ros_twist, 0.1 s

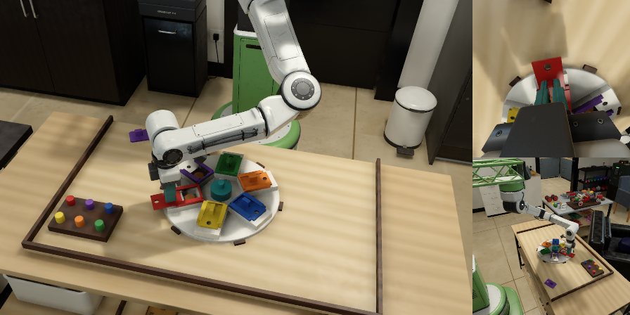R 716 -107 63, 0 0 -100, -87 -50 0, 11. Base. Camera 1524 223 986, -73 -14 -67, -21 98 3

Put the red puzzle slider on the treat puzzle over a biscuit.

twist: {linear: {x: -0.052, y: 0.095, z: -0.003}, angular: {x: 0.00, y: 0.00, z: 0.00}}
gripper: {position: 0.000}
cmd_vel: {linear: {x: 0.000, y: 0.000}, angular: {z: 0.00}}
